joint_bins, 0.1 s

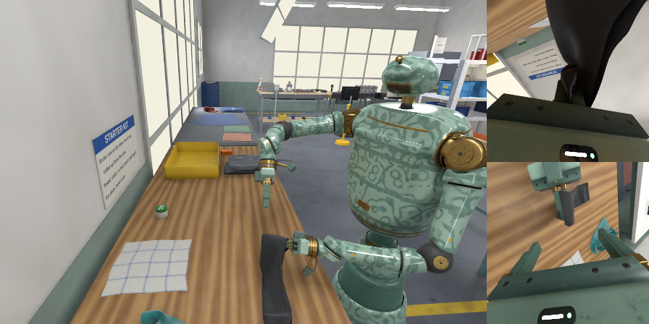R joints 82 29 -81 88 103 -73 -77, 555 -39 1053, 22 47 -85, 37 77 52, 110. L joints 19 13 -41 84 85 14 74, 563 27 943, 89 -45 2, 37 75 55, 4. Torso joints 396. Base. Camera 911 684 1518, -33 -87 -36, -94 34 2

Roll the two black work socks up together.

128 128 128 128 128 128 128 255 126 126 131 128 112 125 120 0 128 128 128 128
